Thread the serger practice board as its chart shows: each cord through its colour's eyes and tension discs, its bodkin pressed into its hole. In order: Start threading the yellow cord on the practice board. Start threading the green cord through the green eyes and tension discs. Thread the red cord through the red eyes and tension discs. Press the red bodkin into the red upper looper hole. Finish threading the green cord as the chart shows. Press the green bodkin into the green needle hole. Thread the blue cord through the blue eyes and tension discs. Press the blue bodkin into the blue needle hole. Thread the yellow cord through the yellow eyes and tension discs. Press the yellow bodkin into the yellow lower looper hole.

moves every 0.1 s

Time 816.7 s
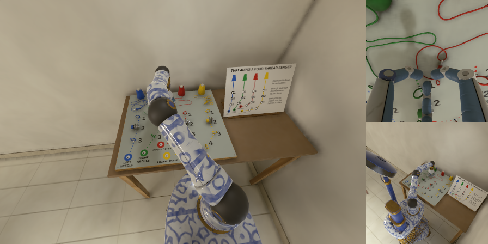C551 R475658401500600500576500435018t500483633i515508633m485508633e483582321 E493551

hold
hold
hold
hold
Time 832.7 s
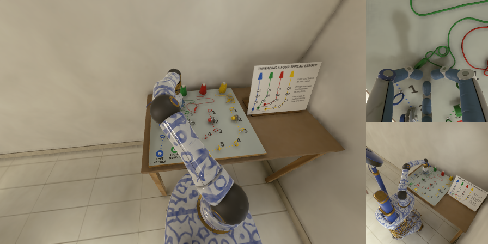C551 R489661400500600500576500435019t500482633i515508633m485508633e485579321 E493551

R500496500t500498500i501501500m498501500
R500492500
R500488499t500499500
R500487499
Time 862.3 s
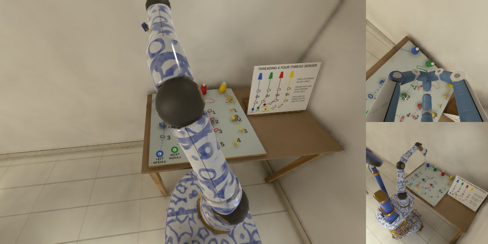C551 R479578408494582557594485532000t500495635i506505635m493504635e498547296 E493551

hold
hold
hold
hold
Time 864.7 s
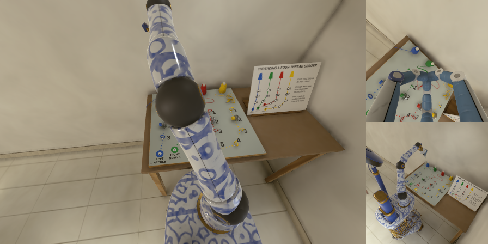C551 R479579409494582557594485532000t500495635i506505635m493504635e498547295 E493551

R508503502
R510504503
R512504503
R513505504
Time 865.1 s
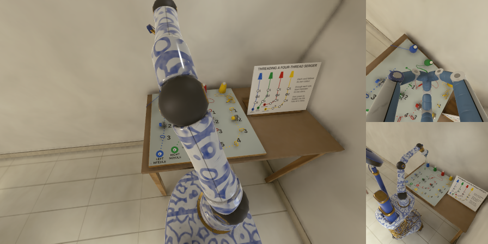C551 R484581410493582557594485532000t500495635i506505635m493504635e500546296 E493551

R513505504
R513506503
R513505503
R511504503
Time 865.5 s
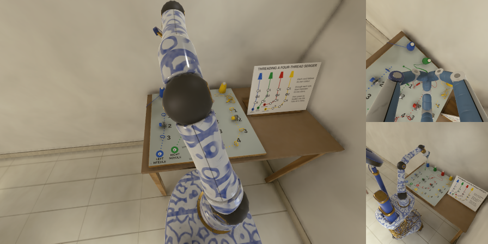C551 R489583411493582557593485532000t500495635i506505635m493504635e502546296 E493551

R508503502
R506502501
hold
R501501501
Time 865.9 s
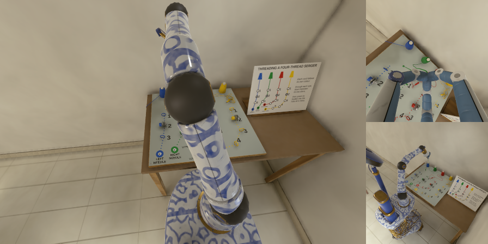C551 R491584412493582557593485532000t500495635i506505635m493504635e502545296 E493551

hold
R499500500
R493502499
R486506498
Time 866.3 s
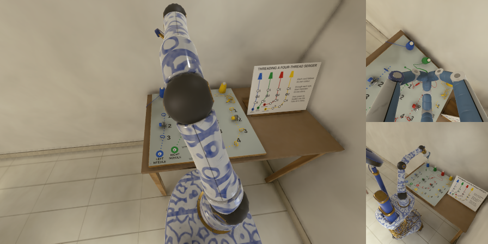C551 R489585412493582557593485532000t500495635i506505635m493504635e502546296 E493551

R480510498
R477512498
R477513498
R477513498
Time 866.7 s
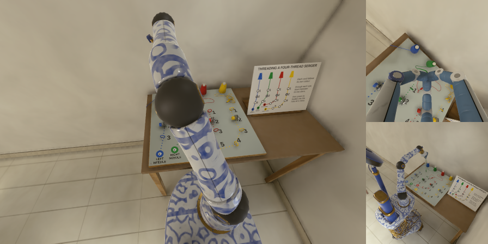C551 R480590411494582557594485532000t500495635i506505635m493504635e498547296 E493551

R477514498e485507499
R476515498
R477514498
R479515498
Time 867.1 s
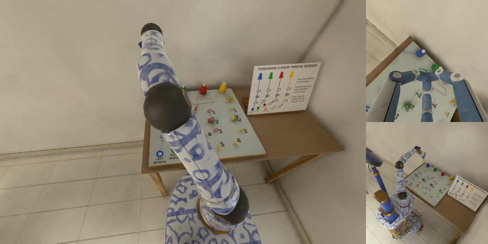C551 R469597410494582557594485532000t500495635i506505635m493504635e492551295 E493551

R479517498
R480518498
R482519499
R484521499
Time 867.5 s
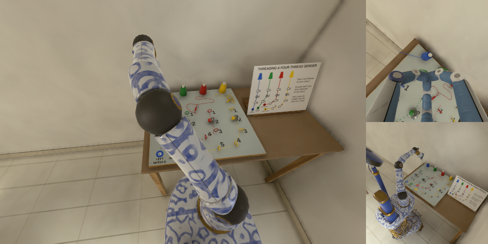C551 R461605410494582557593485532000t500495635i506505635m493504635e487554296 E493551

R486520500
R490517500
R494509500
R498503499
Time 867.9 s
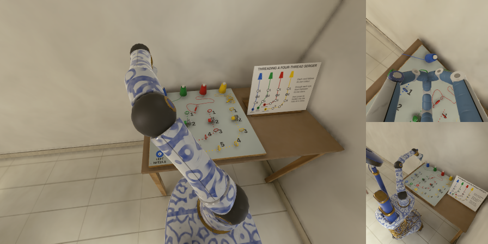C551 R457611410494582557593485532000t500495635i506505635m493504635e484557296 E493551

hold
hold
hold
hold
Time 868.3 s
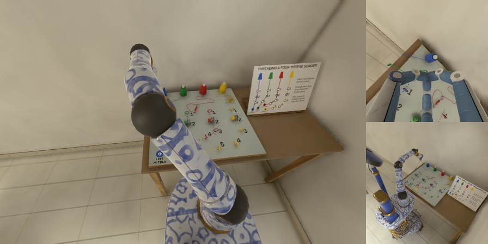C551 R457611410494582557593485532000t500495635i506505635m493504635e484557296 E493551

hold
hold
hold
hold
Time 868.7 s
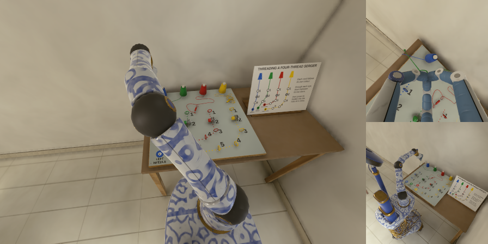C551 R457611410494582557593485532000t500495635i506505635m493504635e484557296 E493551

hold
hold
hold
hold
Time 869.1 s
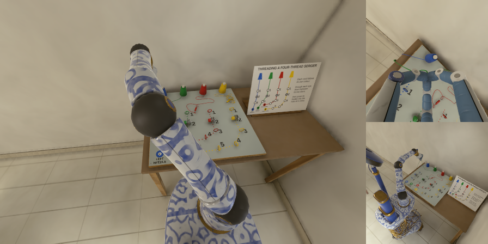C551 R457611410494582557593485532000t500495635i506505635m493504635e484557296 E493551

hold
R497488499
R494476497
R495469495
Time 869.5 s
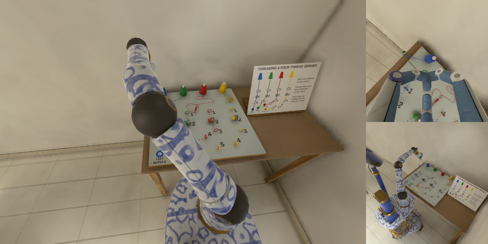C551 R455604409494582557594485532000t500495635i506505635m493504635e484556296 E493551

R497466496
R500464497
R502463498
R506463499
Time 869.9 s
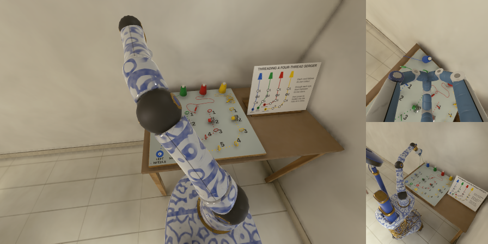C551 R455588408494582557594485532000t500495635i506505635m493504635e487555297 E493551

R511465499
R519471500
R525477501
R528484502
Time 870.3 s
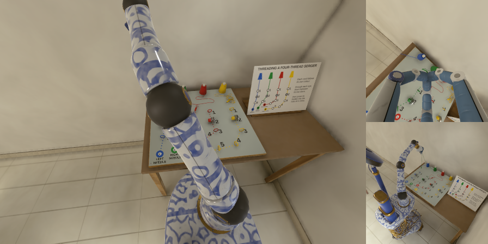C551 R464577408494582557594485532000t500495635i506505635m493504635e492552299 E493551

R530492502
R528496502
R525497502e507495496
R520498502
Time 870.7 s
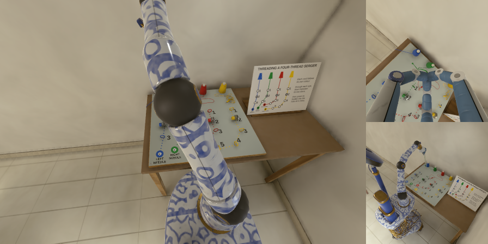C551 R476575408493582557593485532000t500495635i506505635m493504635e497549297 E493551

R516499501
R513499501
R510500500
R505500500
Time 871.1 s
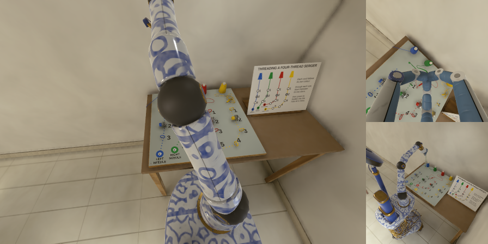C551 R481575409493582557594485532000t500495635i506505635m493504635e499547296 E493551

hold
hold
hold
hold
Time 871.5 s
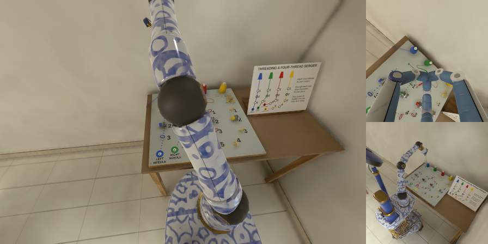C551 R481575409494582557594485532000t500495635i506505635m493504635e499547296 E493551

hold
hold
hold
hold
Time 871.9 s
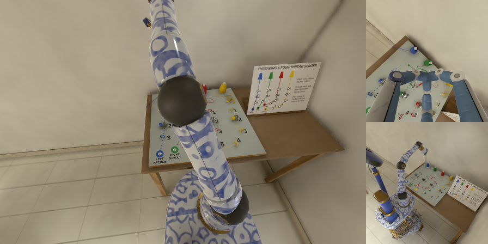C551 R481575409494582557594485532000t500495635i506505635m493504635e499547296 E493551

hold
hold
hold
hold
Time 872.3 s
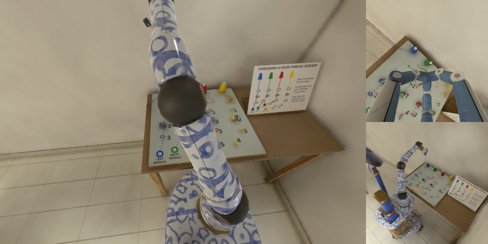C551 R481575409494582557594485532000t500495635i506505635m493504635e499547296 E493551

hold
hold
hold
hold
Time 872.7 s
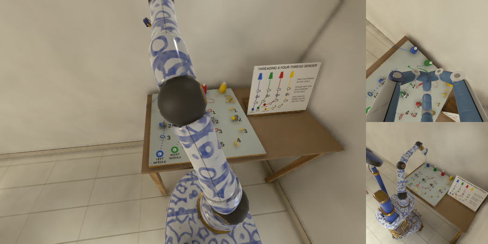C551 R481575409494582557594485532000t500495635i506505635m493504635e499547296 E493551

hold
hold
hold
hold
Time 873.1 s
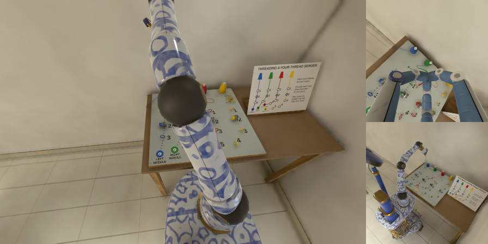C551 R481575409494582557594485532000t500495635i506505635m493504635e499547296 E493551

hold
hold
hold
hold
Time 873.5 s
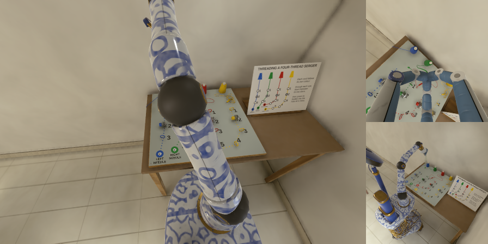C551 R481575409494582557594485532000t500495635i506505635m493504635e499547296 E493551

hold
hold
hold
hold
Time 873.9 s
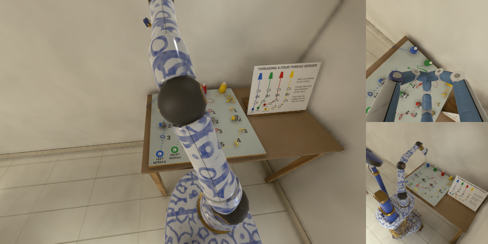C551 R481575409494582557594485532000t500495635i506505635m493504635e499547296 E493551

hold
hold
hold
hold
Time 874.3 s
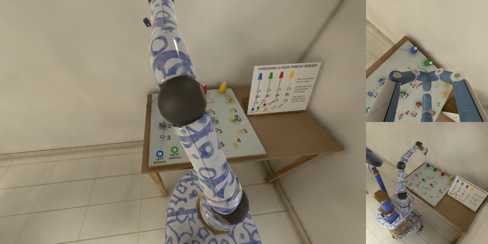C551 R481575409494582557594485532000t500495635i506505635m493504635e499547296 E493551

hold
R501501501
R502502501
R503503501
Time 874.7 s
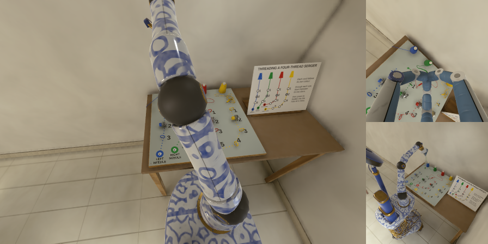C551 R482575409494582557594485532000t500495635i506505635m493504635e499547296 E493551

R503503502
R504504503
R505505503
R505506502
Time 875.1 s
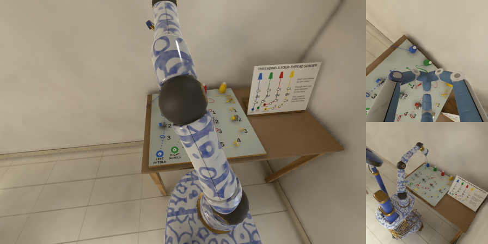C551 R483577410493582557594485532000t500495635i506505635m493504635e499547297 E493551

R505506502
R505506503
R505505503
R505506502
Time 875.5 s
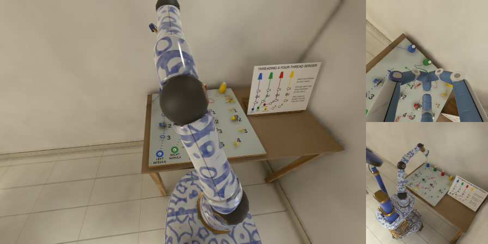C551 R485580411493582557594485532000t500495635i506505635m493504635e500547297 E493551

R505506502
R505506503
R505506503
R504505503
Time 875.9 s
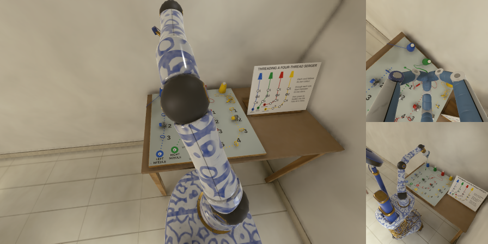C551 R488583412493582557593485532000t500495635i506505635m493504635e500547297 E493551

R504504502
R504504502
R504504502
hold
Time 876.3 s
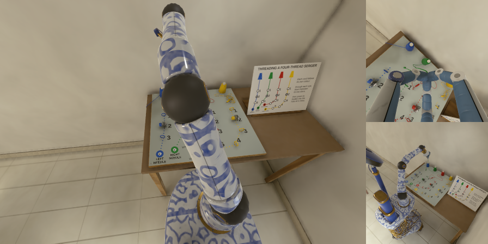C551 R489585413493582557594485532000t500495635i506505635m493504635e501547298 E493551

R502502501
hold
hold
hold
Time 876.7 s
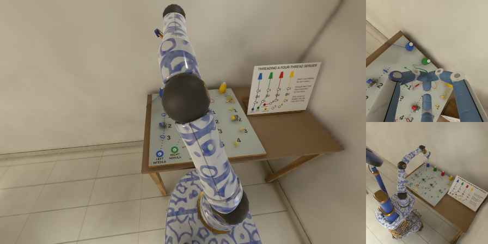C551 R489585413493582557594485532000t500495635i506505635m493504635e501547298 E493551

hold
hold
hold
hold
